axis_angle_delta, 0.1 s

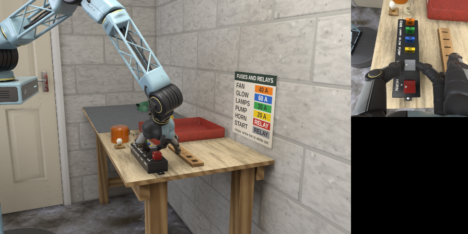R 651 -272 73, -5 64 -76, 99 11 3, 21, tips 0 -22 175, 30 105 172, 0 22 177, -30 95 177. Base. Camera 466 -1390 434, 23 95 -21, 97 -24 0

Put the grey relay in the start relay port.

position: 0.0 0.0 -0.1; rotation: -0.94 0.33 -0.12 0.2; gripper: 1.7; thumb: 0.0 -0.1 0.0; index: 0.0 0.1 -0.1; ring: 0.0 0.0 0.0
base: 0.0 0.0 0.0
